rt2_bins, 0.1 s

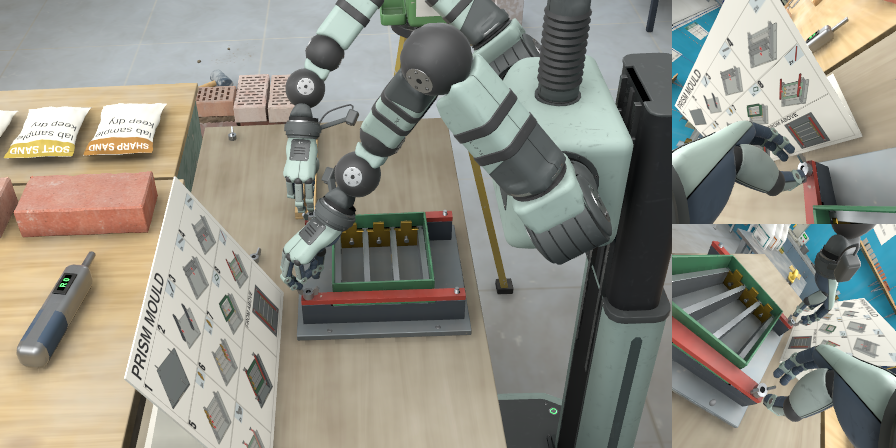R 454 -95 108, 0 0 -100, 15 99 0, 22, tips 12 22 104, 20 56 105, 5 56 105, -8 33 55. L 452 109 108, 1 -2 -100, -85 -52 0, 22, tips 13 -22 105, 20 -57 105, 5 -56 105, -8 -33 55. Base. Camera 346 1166 1065, 4 -78 -63, -100 -1 -5

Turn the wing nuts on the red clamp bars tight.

0 128 128 128 129 128 169 186 128 128 128 128 128 128 128 128 128 128 128 128 128 128 128 127 129 168 188 128 128 128 128 128 128 128 128 128 128 128 128 128 128 128
